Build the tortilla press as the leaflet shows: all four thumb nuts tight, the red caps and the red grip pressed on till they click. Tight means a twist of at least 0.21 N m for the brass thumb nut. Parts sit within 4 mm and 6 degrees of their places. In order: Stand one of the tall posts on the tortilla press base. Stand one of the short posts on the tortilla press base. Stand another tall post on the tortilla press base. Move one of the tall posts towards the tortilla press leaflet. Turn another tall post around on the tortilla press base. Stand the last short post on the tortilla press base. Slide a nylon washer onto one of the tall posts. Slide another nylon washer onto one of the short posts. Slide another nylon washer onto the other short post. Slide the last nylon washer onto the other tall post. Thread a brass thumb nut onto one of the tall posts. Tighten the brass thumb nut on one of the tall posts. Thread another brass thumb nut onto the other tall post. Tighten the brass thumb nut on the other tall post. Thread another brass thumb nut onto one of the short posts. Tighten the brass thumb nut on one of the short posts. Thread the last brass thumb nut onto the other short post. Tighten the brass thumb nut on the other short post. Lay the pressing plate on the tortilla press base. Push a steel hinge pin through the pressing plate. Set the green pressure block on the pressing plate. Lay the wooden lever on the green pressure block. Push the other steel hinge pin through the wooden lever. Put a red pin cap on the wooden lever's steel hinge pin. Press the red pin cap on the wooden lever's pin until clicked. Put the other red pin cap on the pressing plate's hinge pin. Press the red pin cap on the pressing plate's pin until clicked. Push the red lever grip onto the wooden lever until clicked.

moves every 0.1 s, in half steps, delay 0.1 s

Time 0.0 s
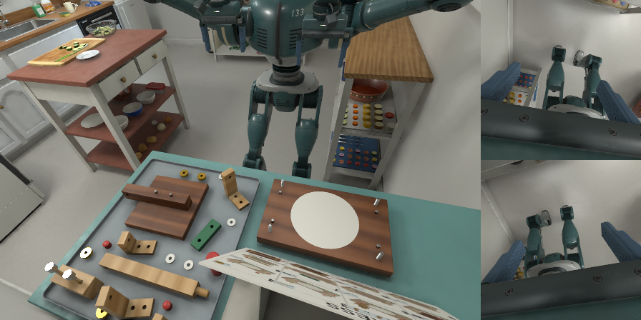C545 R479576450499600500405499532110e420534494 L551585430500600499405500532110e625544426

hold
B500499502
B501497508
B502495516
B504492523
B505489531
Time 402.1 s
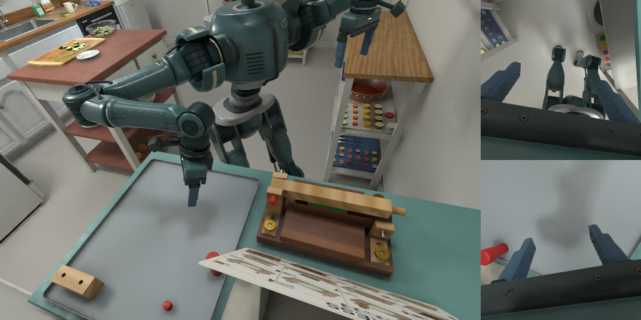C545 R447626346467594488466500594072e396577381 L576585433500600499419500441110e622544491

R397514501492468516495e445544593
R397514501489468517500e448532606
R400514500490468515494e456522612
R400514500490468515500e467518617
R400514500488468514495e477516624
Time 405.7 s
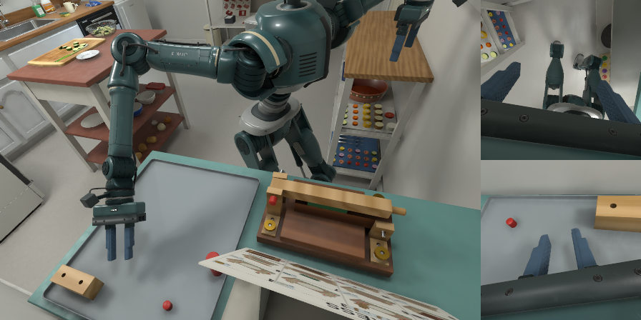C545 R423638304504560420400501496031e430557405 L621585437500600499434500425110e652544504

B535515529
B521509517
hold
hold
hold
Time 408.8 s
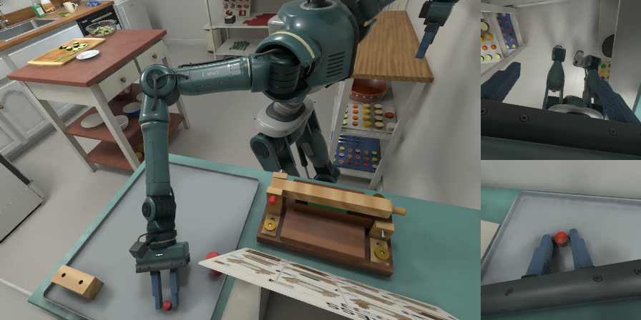C545 R443651287506561421400498491017e442571389 L632585439500600499439500421110e659544507

hold
hold
hold
R502478505502506501500
R505456513504514502500
R510448525504524502500
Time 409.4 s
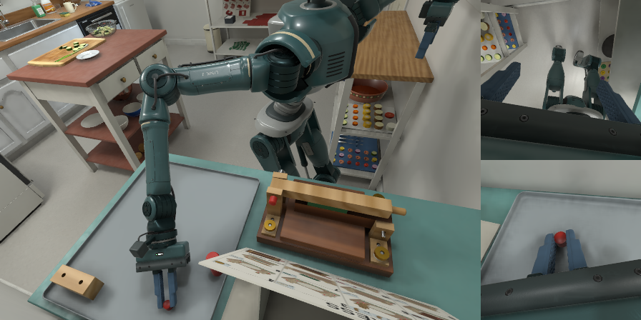C545 R443648288503562421400498494016e442569393 L632585439500600499439500421110e659544507

R512452535505530503500
R513456537507532504500e499512553
R513462537509534504500e502476519
R510464538509534504500e504450500
R510464538507534504500e505450498
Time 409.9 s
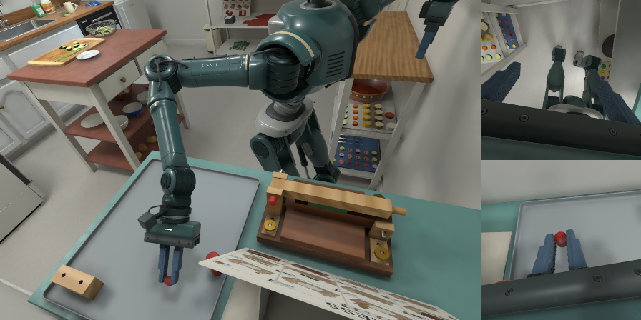C545 R446635298478566428403494524016e442566403 L632585439500600499439500421110e659544507

R512466539508534502500e505462494
R514468540508536502500e504472493
R514468540508534502500e504478491
R518468540510534503500e503482486
R524466541511534501500e504482478
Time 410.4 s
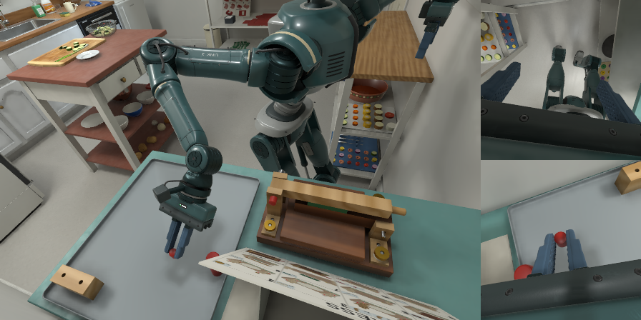C545 R449625309455569443416490553016e443558401 L632585439500600499439500421110e659544507

R532468540513534500500e505482467
R549468537514532498500e505490453
R566472533517530497500e505500436
R583482521518520495500e509508418
R598492508519508494500e515516407
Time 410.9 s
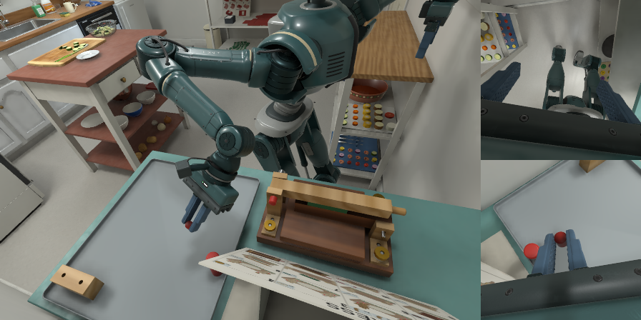C545 R463617319443575467435482574016e445557387 L632585439500600499439500421110e659544507

R605500500520498492500e525504403
R606502498521490490500e531498410
R604504502524484487500e535496419
R601504503526480488500e537496425
R594504504526478488500e538504432
